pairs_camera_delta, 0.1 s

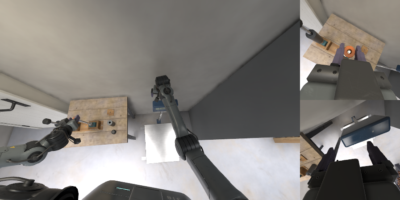R 71 -31 831, 0 36 93, 99 14 -5, 94. L -471 117 676, -27 -30 91, 91 -38 14, 33. Base. Camera 967, 0 -36 -93

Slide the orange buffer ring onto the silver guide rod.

R: position x=+0 y=+0 z=+0 | L: position x=+0 y=+2 z=+5 grip=-33 | base forward=+0 left=+0 turn_left=+0.0
